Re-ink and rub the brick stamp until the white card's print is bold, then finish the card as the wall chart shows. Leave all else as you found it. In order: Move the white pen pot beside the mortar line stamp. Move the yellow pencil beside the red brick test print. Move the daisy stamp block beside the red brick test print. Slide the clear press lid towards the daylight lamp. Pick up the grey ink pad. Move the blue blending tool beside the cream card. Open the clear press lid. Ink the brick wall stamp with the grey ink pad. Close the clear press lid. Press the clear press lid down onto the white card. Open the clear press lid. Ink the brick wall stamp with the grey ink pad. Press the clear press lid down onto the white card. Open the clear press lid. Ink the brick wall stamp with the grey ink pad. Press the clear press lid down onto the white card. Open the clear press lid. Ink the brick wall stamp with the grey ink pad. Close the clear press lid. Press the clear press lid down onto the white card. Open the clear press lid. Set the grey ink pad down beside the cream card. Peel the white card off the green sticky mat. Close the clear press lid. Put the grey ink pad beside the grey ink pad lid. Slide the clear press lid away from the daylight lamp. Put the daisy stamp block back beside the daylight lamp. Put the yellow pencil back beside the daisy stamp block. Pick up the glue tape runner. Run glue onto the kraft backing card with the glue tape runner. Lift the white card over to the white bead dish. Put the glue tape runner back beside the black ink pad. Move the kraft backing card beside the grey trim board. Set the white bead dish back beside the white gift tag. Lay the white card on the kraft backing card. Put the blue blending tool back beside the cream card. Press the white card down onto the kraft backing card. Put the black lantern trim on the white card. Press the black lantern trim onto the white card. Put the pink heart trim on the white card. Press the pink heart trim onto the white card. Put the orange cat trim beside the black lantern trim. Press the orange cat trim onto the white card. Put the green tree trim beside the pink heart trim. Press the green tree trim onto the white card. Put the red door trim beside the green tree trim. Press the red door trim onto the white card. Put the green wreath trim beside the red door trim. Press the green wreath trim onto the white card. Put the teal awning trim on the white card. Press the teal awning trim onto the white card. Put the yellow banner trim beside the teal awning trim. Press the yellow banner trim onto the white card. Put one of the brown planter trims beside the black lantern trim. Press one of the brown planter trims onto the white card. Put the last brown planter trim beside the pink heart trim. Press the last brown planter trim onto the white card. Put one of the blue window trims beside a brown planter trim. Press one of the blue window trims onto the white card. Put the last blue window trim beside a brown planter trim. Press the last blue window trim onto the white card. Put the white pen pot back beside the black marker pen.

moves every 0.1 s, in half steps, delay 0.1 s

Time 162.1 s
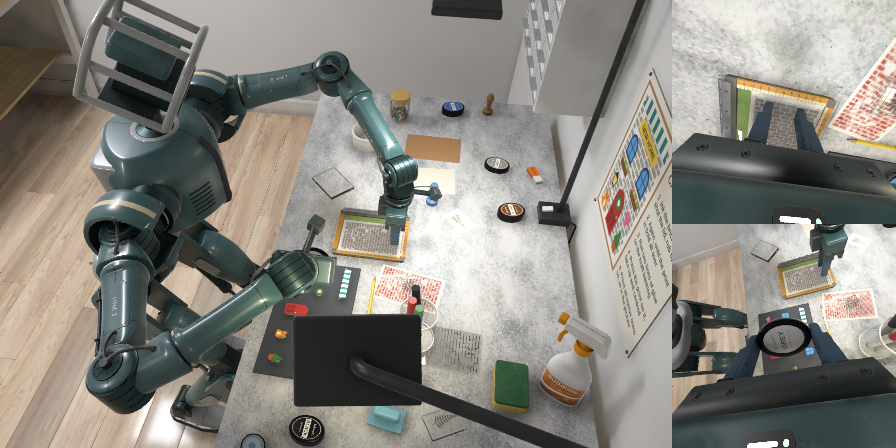C547 R486721432512571570598501483069e416701358 L533769489500600500483500401031e496691550

L498510499
L498494499500500500509
L495472497
L489452494503500499500
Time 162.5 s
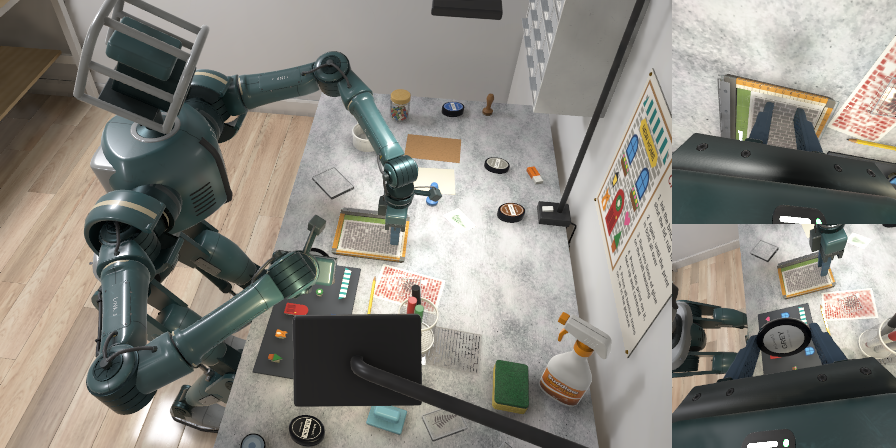C547 R487721432512571570598501482069e416701358 L532768489500600501483500401037e496689550

L478460486515500497500
L468478479528500494500
L459490474535500494500
L458490473535500494500
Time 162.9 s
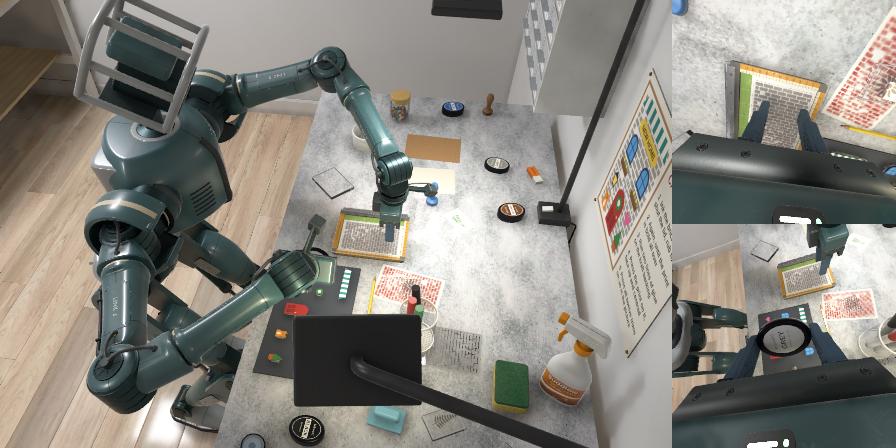C547 R487721432512571570598501483069e416701358 L527761485502599514483514402040e494684540

L456492472535500494500
L456492472532500495500
L461492475530500495500
L470494480525500495500
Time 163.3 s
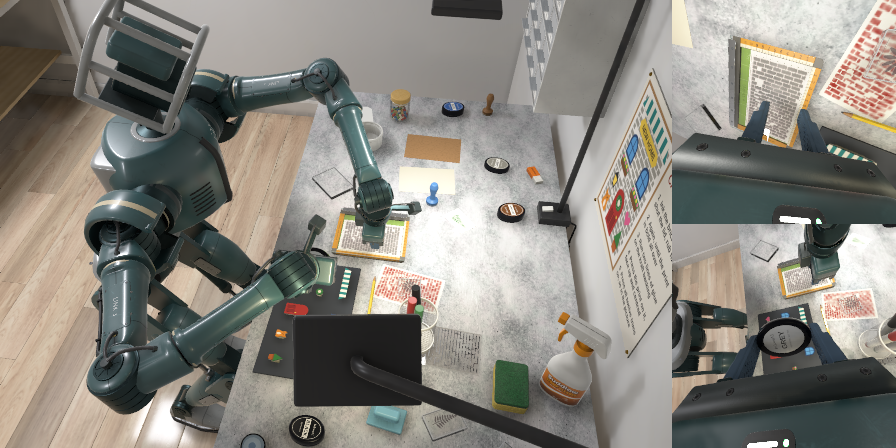C547 R487721432512571570598501483069e416701358 L518759479506593537484538409040e491682523

L482496488515500497500
hold
L500500500
hold
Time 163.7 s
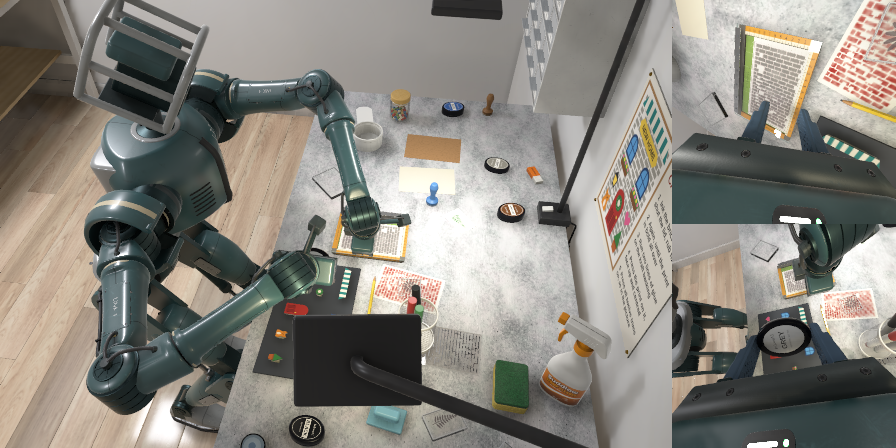C547 R487721432512571570598501483069e416701358 L515758477508588546485547413040e489683519

R500500500
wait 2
L500522496
L498542490e501520478
L501548494e501522480
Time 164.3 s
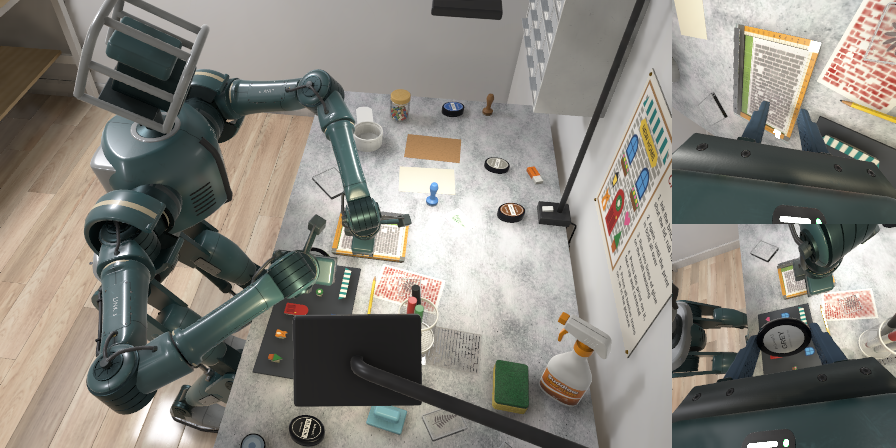C547 R487721432512571570598501482069e416700358 L515761477508589546485547413040e489685517

L503538504e506520494
L502526508
L501514507
L501506507
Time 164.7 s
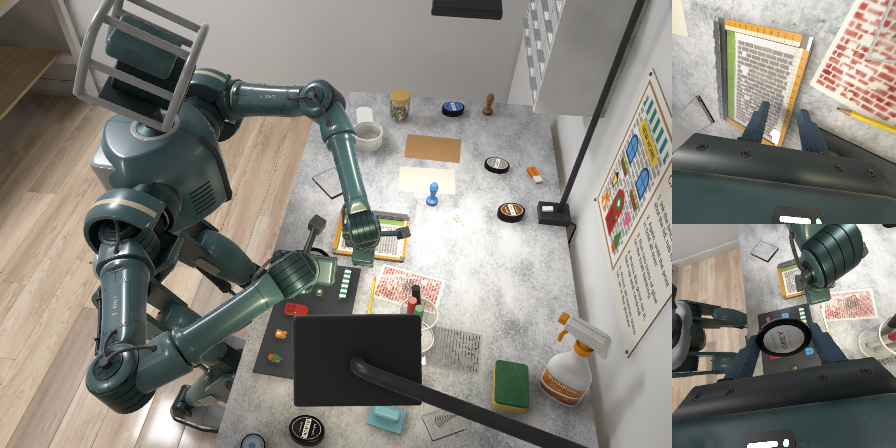C547 R487721432512571570598501482069e416700357 L515768477508588546485547413040e490688516

L502502508
L502498508
L502498508
L501498507
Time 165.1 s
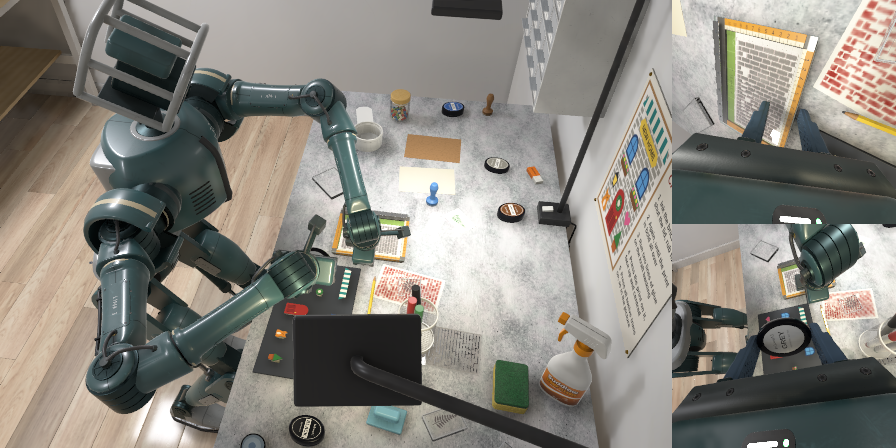C547 R487721432512571570598501482069e416700357 L516768479508588546485547413040e490687518

L500498504
L499492502504500500500
L501484503507500499500
L501478503511500497500
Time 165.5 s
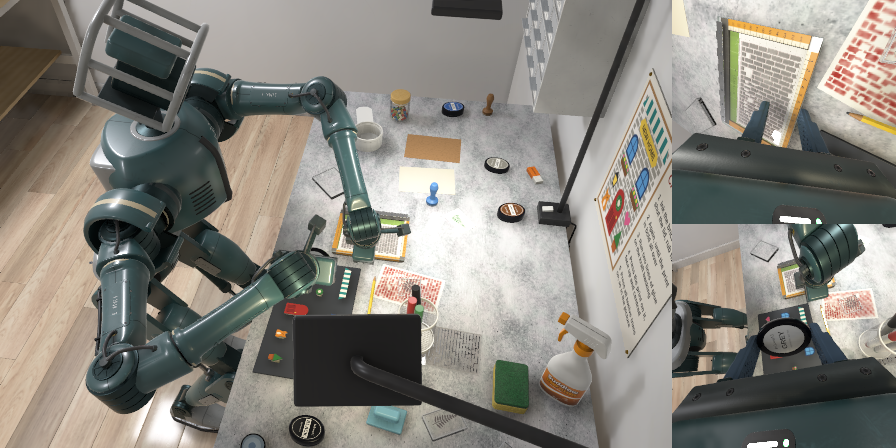C547 R487721432512571570598501482069e416700357 L516767479508588548485548414040e490686518

L501474503515500497500
L501470503518500496500
L502464505520500497500
L502458510524498497500
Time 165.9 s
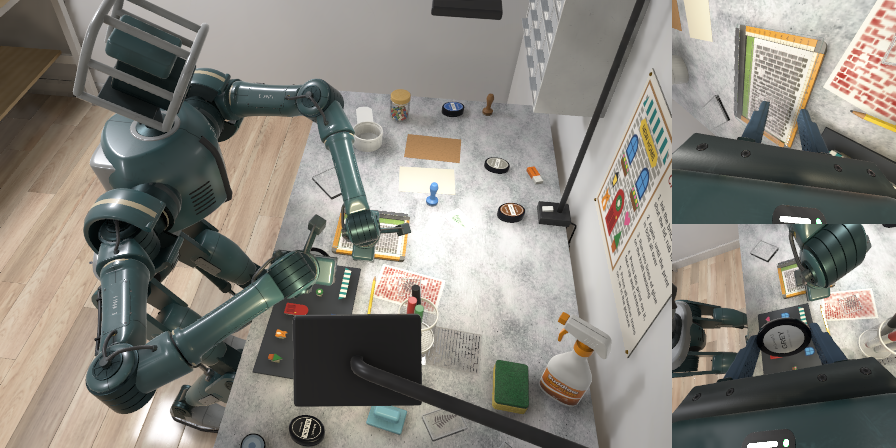C547 R487721432512571570598501482069e416700357 L516761480510582557486558419040e488685513

L501458512525500495500
L501458514521500495500
L504462518513500498500
L504464522
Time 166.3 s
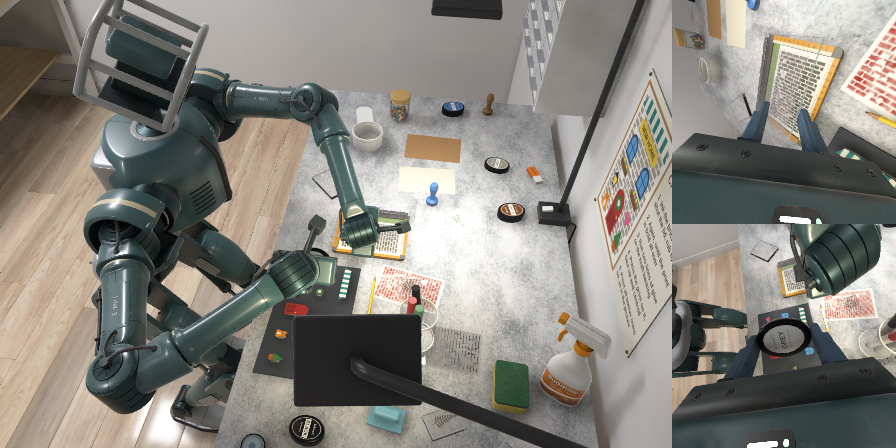C547 R487721432512571570598501483069e416700357 L516752483512572569488570429040e485683510

L503466524
L505464525
L506466523
L507468526
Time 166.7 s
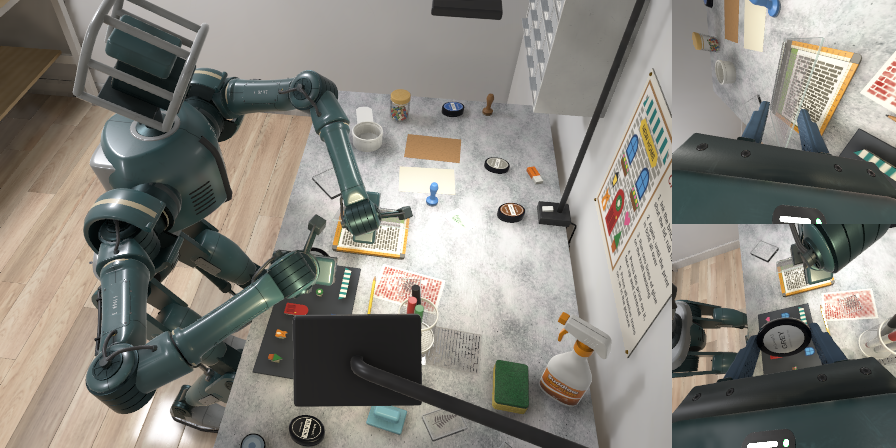C547 R487721432512571570598501483069e416700357 L517745488512571569488570430040e486677515

L506470528
L505472530496500500500
L504476531490500502494
L506482528482500504500
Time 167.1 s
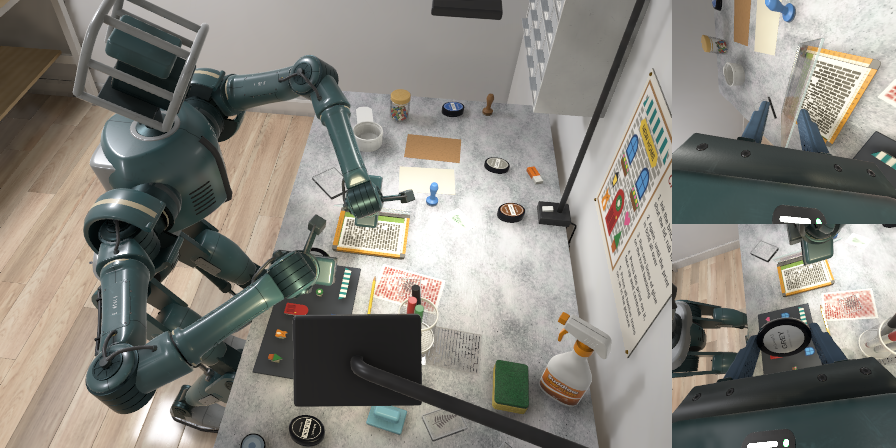C547 R487721432512571570598501482069e416700357 L518739493512573568488569429040e486671523

L505490521478500504500
L504494518478500504500
L504494518477500506490
L505494525471500507500
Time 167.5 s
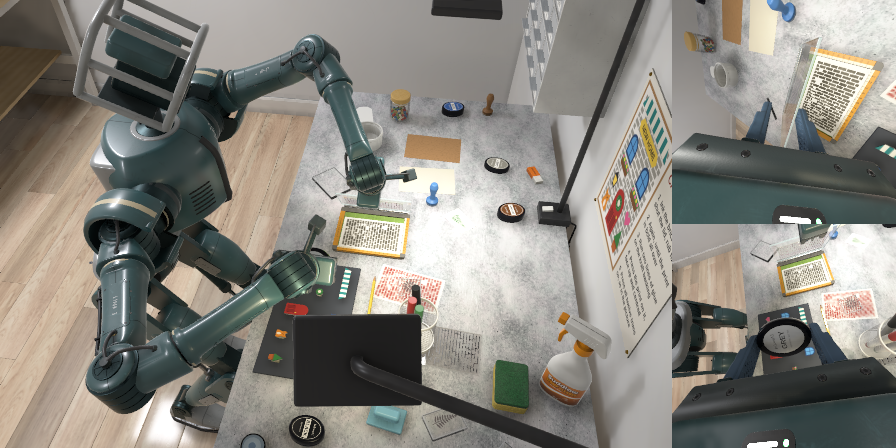C547 R487721432512571570598501482069e416700357 L519737498510582556486557419030e487668535

L505494532465500506488e498486589
L507492538463500505500
L507492538463500505496
L507492538462500507500
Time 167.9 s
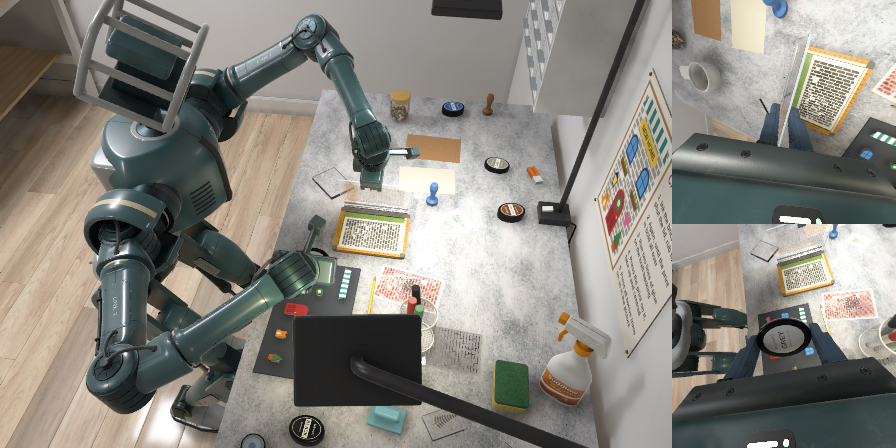C547 R487721432512571570598501482069e416700358 L520735505506594533484534407012e486666555

L508494540464500508500
L506496535469500506500
L506498528475500505500
L504500522477500506500
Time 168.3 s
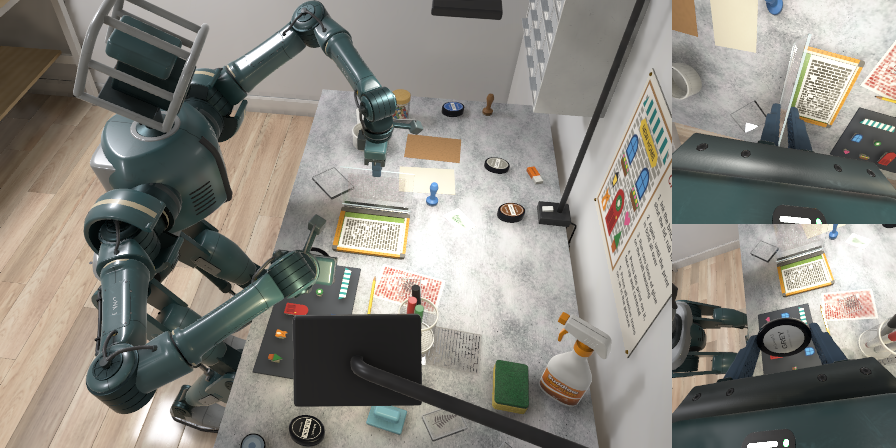C547 R487721432512571570598501483069e416700358 L521734512502600509483509402012e483670573

L506500523475500505500
L505502532472500506500
L507504542468500505488
L509508548462500507500
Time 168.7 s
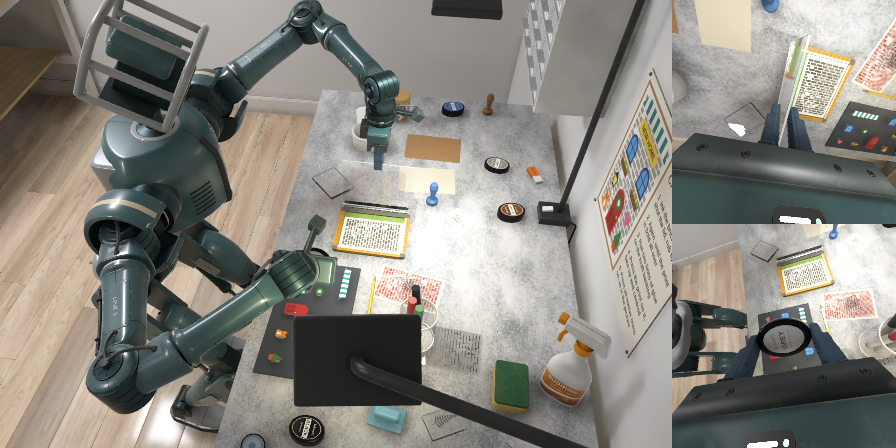C547 R487721432512571570598501482069e416700357 L522734518498599490483489402010e479677587

L510512546462500507500
L509514543462500507500
L507516542464500508500
L507520542464500508500e467542546
